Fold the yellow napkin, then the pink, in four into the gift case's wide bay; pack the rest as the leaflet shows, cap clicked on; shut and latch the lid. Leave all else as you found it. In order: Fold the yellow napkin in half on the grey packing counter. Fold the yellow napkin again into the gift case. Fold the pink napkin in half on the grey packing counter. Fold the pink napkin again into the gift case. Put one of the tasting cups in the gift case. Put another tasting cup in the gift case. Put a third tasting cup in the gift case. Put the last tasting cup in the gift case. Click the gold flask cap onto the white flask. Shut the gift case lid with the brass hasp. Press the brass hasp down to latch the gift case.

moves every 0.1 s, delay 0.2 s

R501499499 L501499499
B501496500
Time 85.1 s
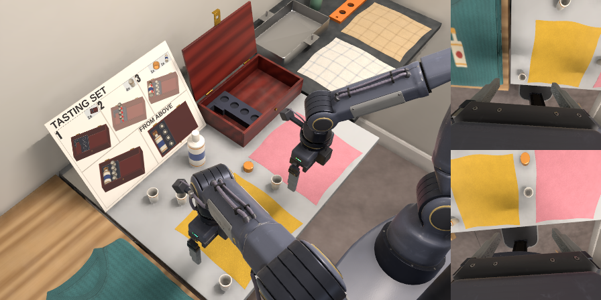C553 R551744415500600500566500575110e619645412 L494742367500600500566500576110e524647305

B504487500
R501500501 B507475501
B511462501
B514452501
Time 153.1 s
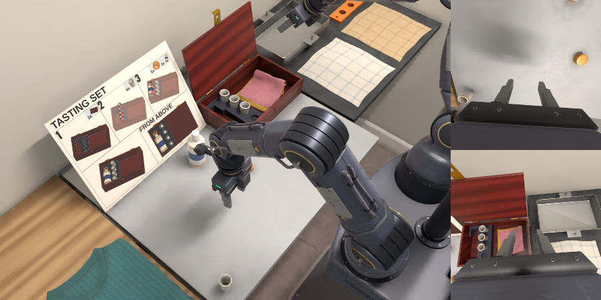C553 R547727542456582537565500576045e635652480 L507767409509600495556499583053e538653369

L494502443498495499503
L495502444499496498500
L495501444499496498500
L494502445499495499500
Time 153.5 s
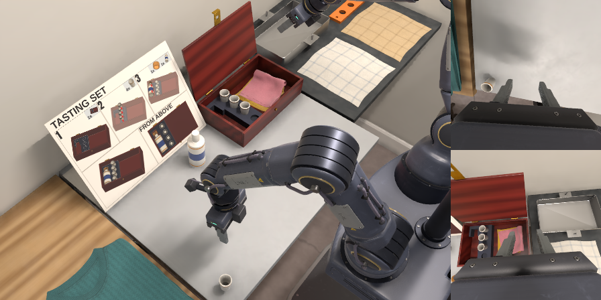C553 R547727542456582537565500576045e635652480 L504768384511599494550499587056e541651358

L496507457499496500500
L497511469499498500500
L499509484499499499500
L500504493
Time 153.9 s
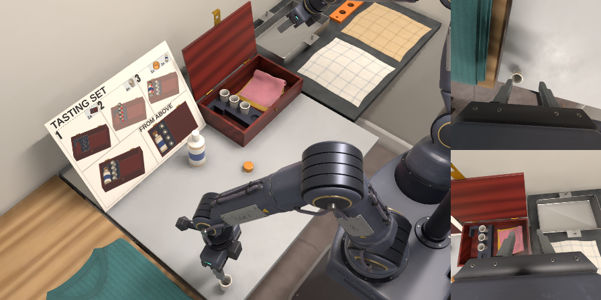C553 R547727542456582537565500576045e635652480 L501769363514599494544499590056e542651351

L501501498
L501500499
hold
hold
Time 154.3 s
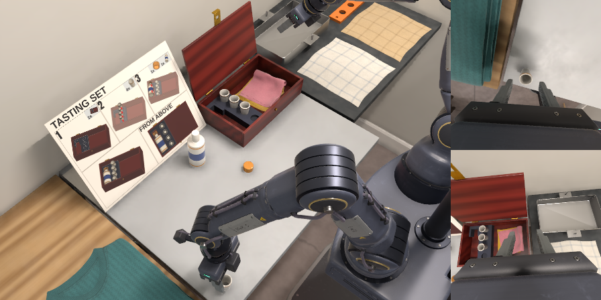C553 R547727542456582537565500576045e635652480 L501772358515599494544499590056e540652350

hold
hold
L501499501
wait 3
L501506500
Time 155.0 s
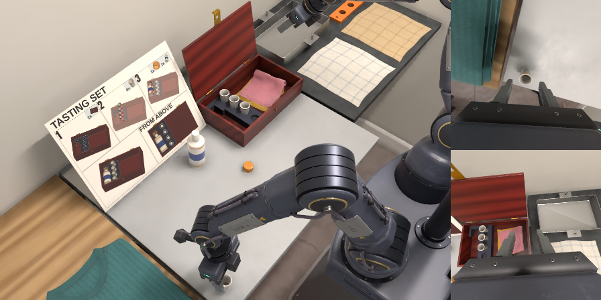C553 R547727542456582537565500576045e635652480 L501772359515599493544500590056e540652351

L501513500
L502515500499499501500
L501513499499499501470
L501508500
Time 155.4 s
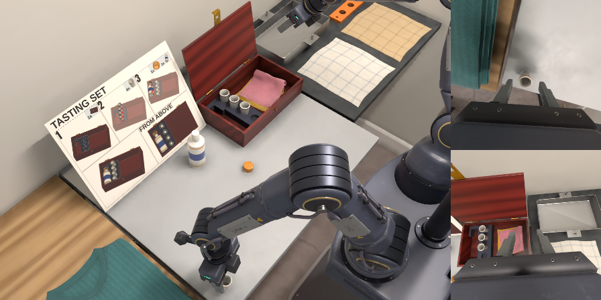C553 R547727542456582537565500576045e635652480 L501776359514599493543500590056e538654351

L501504500
hold
hold
hold
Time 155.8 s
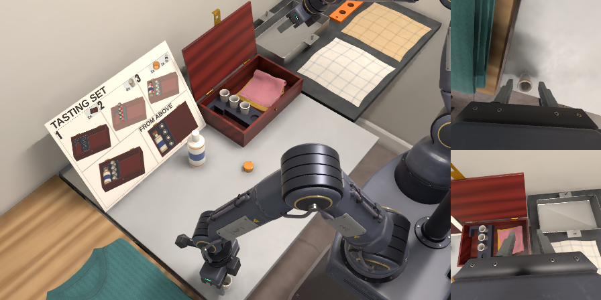C553 R547727542456582537565500576045e635652480 L501779359514599493543501590046e535655353

hold
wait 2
L502488508500501500500
L504477519500502500500
L507479534500503500500
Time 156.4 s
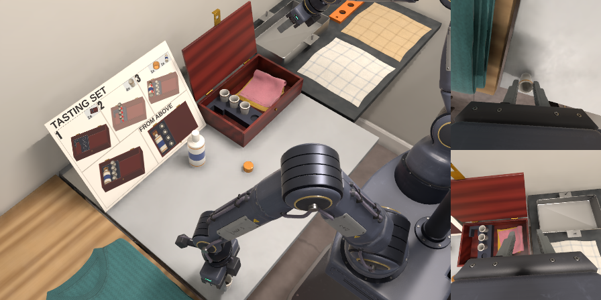C553 R547727542456582537565500576045e635652480 L501779359514599493543501590031e535655353

L509487545500504500500
L510491552500505500500
L510491553500505500500
L510491553501505500500
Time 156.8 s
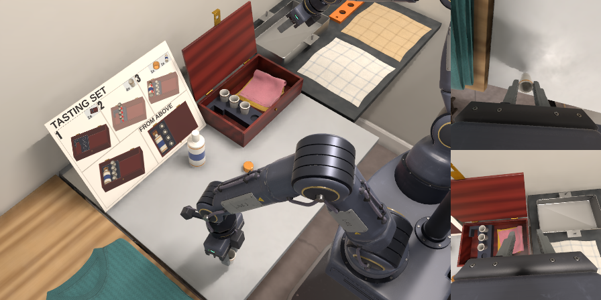C553 R547727542456582537565500576045e635652480 L504771375513599492547501588031e539652355

L510491552501505500500
L510492553501504500500
L510492553500504500500
L510492552500505500500
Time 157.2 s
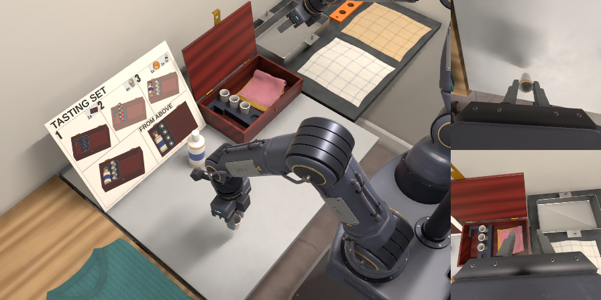C553 R547727542456582537565500576045e635652480 L508768397513599491554501584031e539652364

L510491552501505500500
L510491552501505500500
L510492552500505500500
L510492552500505500500
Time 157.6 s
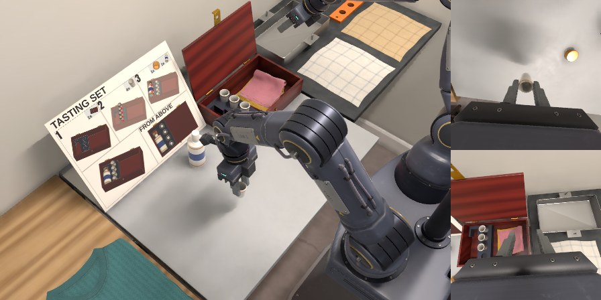C553 R547727542456582537565500576045e635652480 L512764420512599490559501580031e538654375

L510491553501504500500
L510492550501504500500
L510492551500505500500
L510492551500505500500
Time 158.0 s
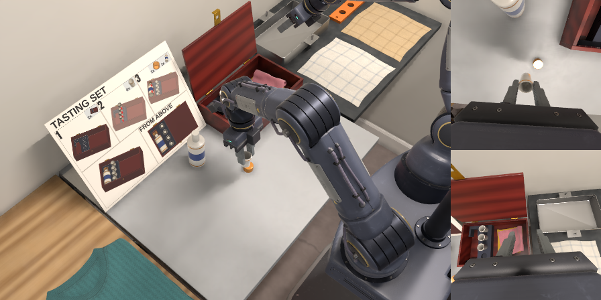C553 R547727542456582537565500576045e635652480 L516761443512599489565501576031e538658389

L509492551501505500500
L510491553501505500500
L510492551500504500500
L510493552500504500500
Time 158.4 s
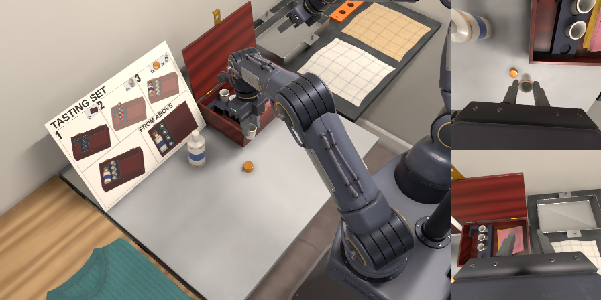C553 R547727542456582537565500576045e635652480 L520758465511599488570501571031e539665403

L509497549501505500500
L507510539501504500500
L504525524501502501500
L502532511
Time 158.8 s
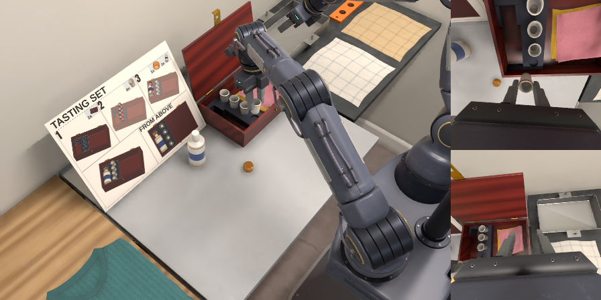C553 R547727542456582537565500576045e635652480 L524756487511599487575500566031e542679420

L500530502
L499518499
L500506499
hold
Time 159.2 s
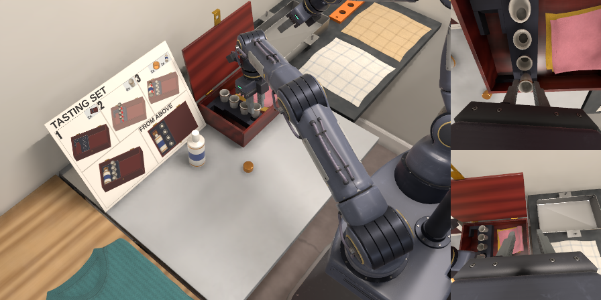C553 R547727542456582537565500576045e635652480 L525769492510599488576501566031e543689427

L500499498
hold
hold
hold
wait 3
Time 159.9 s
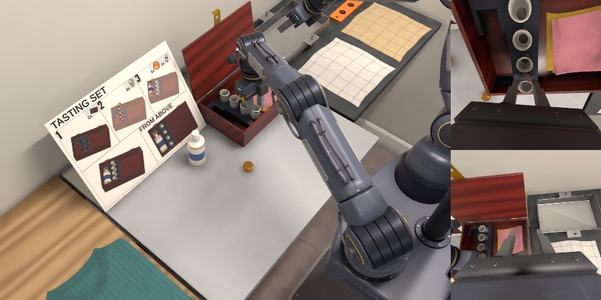C553 R547727542456582537565500576045e635652480 L525769492510599488576501566031e543689427

L500499498
hold
L500499498
L500499498
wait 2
L500502499
L500506499
L500508498
L500508498
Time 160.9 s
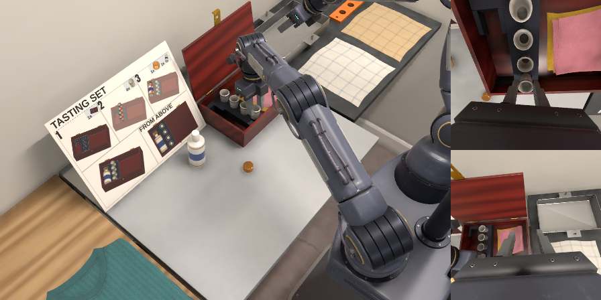C553 R547727542456582537565500576045e635652480 L524770491510599488576501566031e543689427

hold
hold
hold
L501499499500500500514
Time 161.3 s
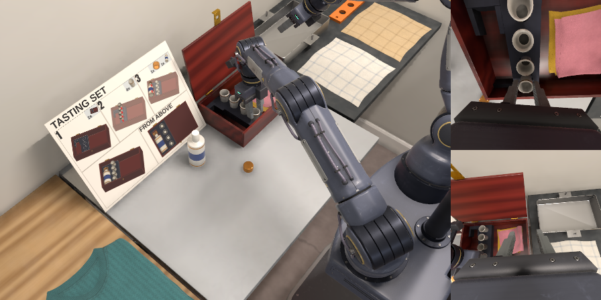C553 R547727542456582537565500576045e635652480 L524773491510599488576501566031e542690427

hold
hold
hold
hold
hold
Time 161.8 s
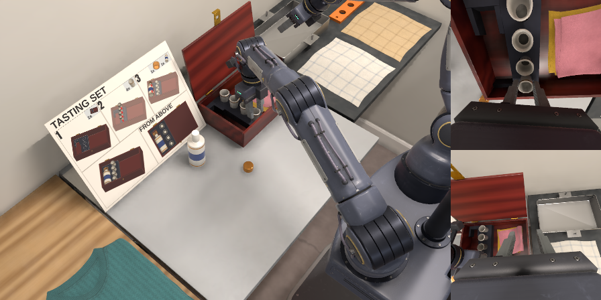C553 R547727542456582537565500576045e635652480 L524773491510599488576501566036e542690427

L500491497
L499475493
L498471486503500503500
L496483477508499507500
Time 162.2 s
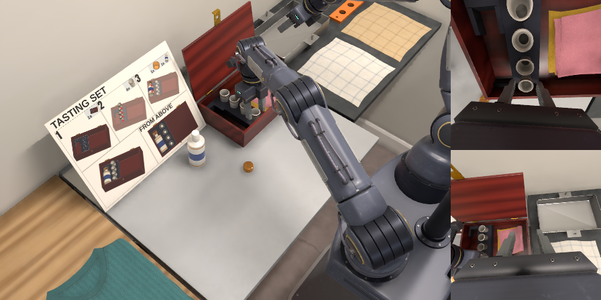C553 R547727542456582537565500576045e635652480 L524772491510599488576501566045e543690427

L495493469511499510500
L495497464513498512503
L494499459514498513500
L493500453516498514505
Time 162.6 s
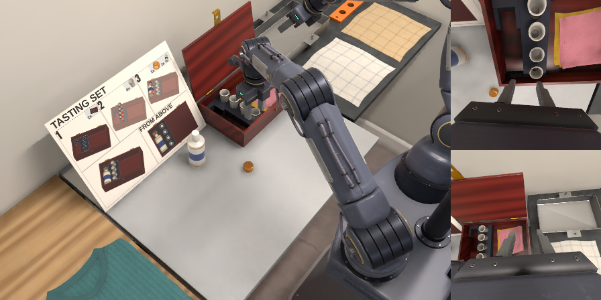C553 R547727542456582537565500576045e635652480 L523764483501600498575501566045e543673415

L492500450517498516500
L493503450517498516500
L495512454515498513500
L498521464511499509500
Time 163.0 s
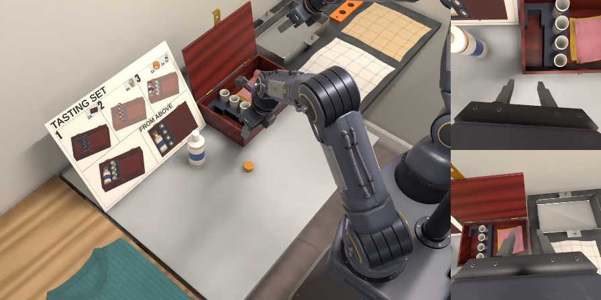C553 R547727542456582537565500576045e635652480 L519764464479596520572501569050e550655397

L499527481506499505500
L500527493
L499519499500500501500
L500508499
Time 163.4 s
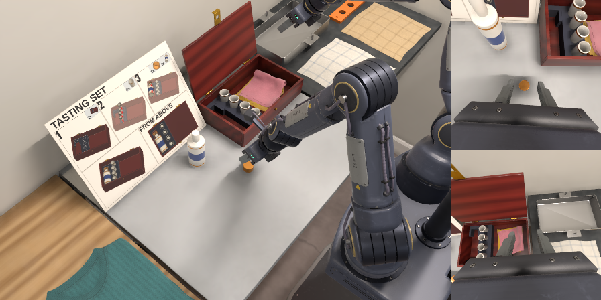C553 R547727542456582537565500576045e635653480 L518772450466587535571499570050e565652401

hold
L501500499
hold
hold
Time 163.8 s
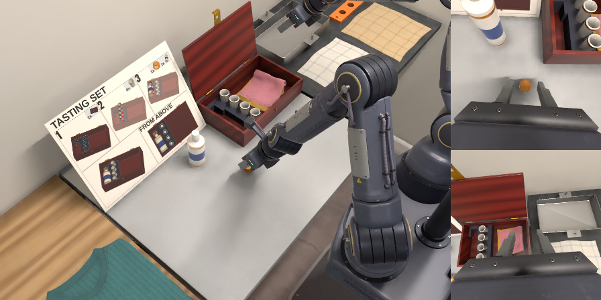C553 R547727542456582537565500576045e635652480 L518777450465587535571500570050e567656408

L500506498
L501513498
L501517498
L501515499501500500473
L500509499
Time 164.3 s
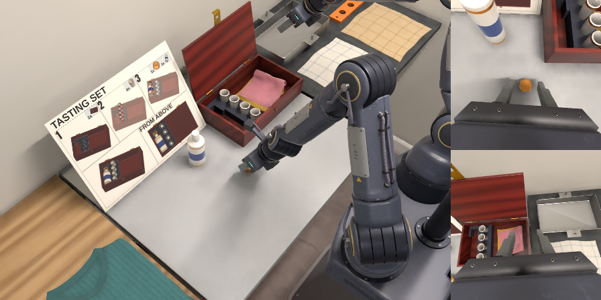C553 R547727542456582537565500576045e635652480 L518780449465587535571500570050e567658411

L500504498
hold
hold
hold
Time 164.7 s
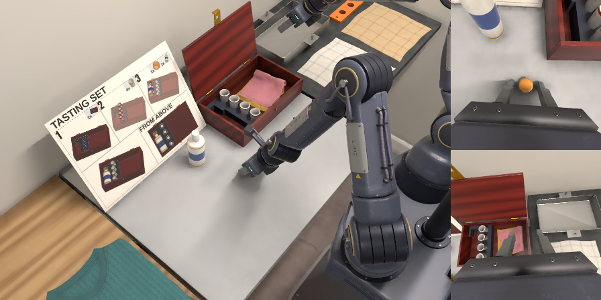C553 R547727542456582537565500576045e635652480 L518784449465587536571499570047e568662416

hold
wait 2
L501484499500500500504
L500467499
L500455499
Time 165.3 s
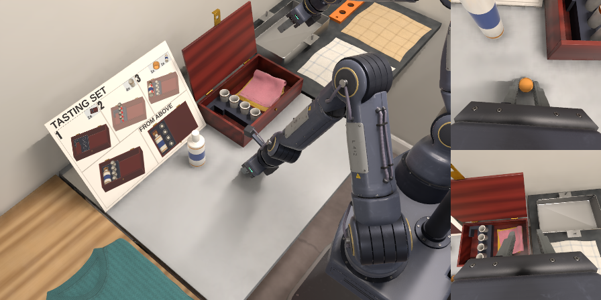C553 R547727542456582537565500576045e635652480 L518784449465587536571499570029e568662416

L497451500
L488451502500499500500
L477454504
L465463506500498500500
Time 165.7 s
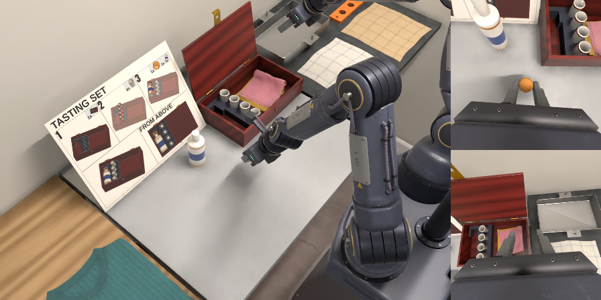C553 R547727542456582537565500576045e635652480 L517768449465587536571499570030e565650397

L457473507500497500500
L452480508500496500500
L451484508500496500500
L453488508500497501500
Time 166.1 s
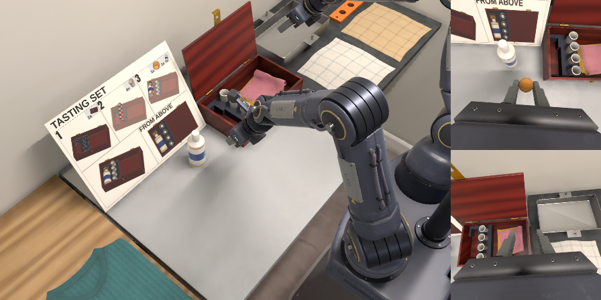C553 R547727542456582537565500576045e635652480 L504752452464587534569500572030e553648381

L456490508501497501500
L471501505
L485509502
L495509501
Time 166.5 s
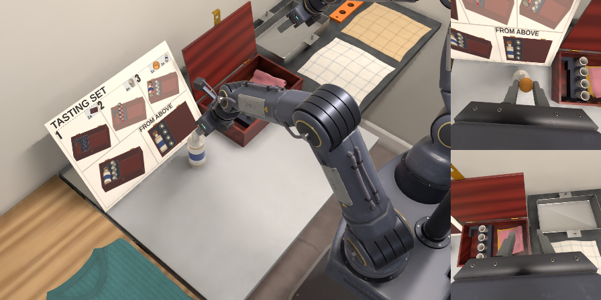C553 R547727542456582537565500576045e635652480 L483746456463587532565500576030e543653382

hold
hold
hold
L500499499
